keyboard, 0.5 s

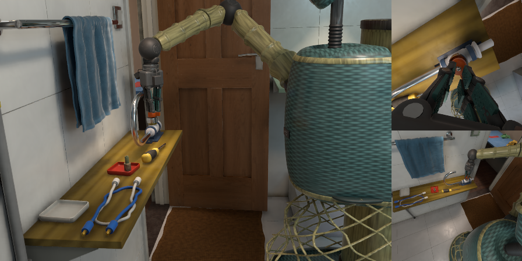R -183 326 1518, -1 100 0, 78 1 62, 16. Base. Camera 457, -1 27 96, 100 4 0

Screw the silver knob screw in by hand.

> d5 f2 w8 q39
